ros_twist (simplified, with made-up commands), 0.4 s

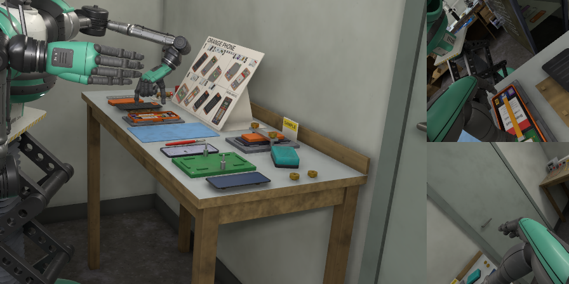R 393 -346 1168, 54 82 -20, 84 -54 9, 96, tips 15 -12 123, 21 106 124, 4 106 125, -13 107 122, -28 104 102. L 333 421 892, 0 0 -100, 87 50 0, 56, tips 15 2 125, 15 -95 125, 7 -43 74, -10 -40 66, -21 -39 59. Camera 645 -1410 1354, -4 95 -31, 100 7 7

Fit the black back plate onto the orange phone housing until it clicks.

right_twist: {linear: {x: 0.000, y: 0.000, z: 0.000}, angular: {x: 0.00, y: 0.00, z: 0.00}}
right_gripper: {position: 0.096}
right_thumb: {thumb_x: 0.000, thumb_y: 0.000, thumb_z: 0.000}
right_index: {index_x: 0.000, index_y: 0.000, index_z: 0.000}
right_middle: {middle_x: 0.000, middle_y: 0.000, middle_z: 0.000}
right_ring: {ring_x: 0.000, ring_y: 0.000, ring_z: 0.000}
right_little: {little_x: 0.000, little_y: 0.000, little_z: 0.000}
left_twist: {linear: {x: 0.000, y: 0.000, z: 0.000}, angular: {x: 0.00, y: 0.00, z: 0.00}}
left_gripper: {position: 0.096}
left_thumb: {thumb_x: 0.002, thumb_y: 0.022, thumb_z: -0.003}
left_index: {index_x: 0.023, index_y: -0.026, index_z: -0.003}
left_middle: {middle_x: 0.000, middle_y: -0.146, middle_z: 0.130}
left_ring: {ring_x: 0.000, ring_y: 0.000, ring_z: 0.000}
left_little: {little_x: 0.000, little_y: 0.000, little_z: 0.000}
